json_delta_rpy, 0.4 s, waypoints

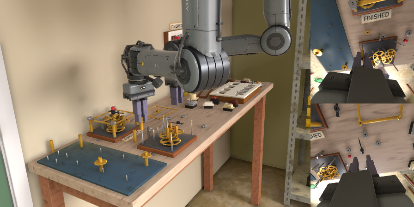R 360 -188 89, 0 0 -100, 1 -100 0, 26. L 348 69 105, 0 0 -100, -34 -94 0, 11. Base. Camera -260 836 455, 55 -78 -30, -82 -56 -6

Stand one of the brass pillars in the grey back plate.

{"left": {"position": {"x": 0.2, "y": 0.0, "z": -34.5}, "grip": 0.00}}
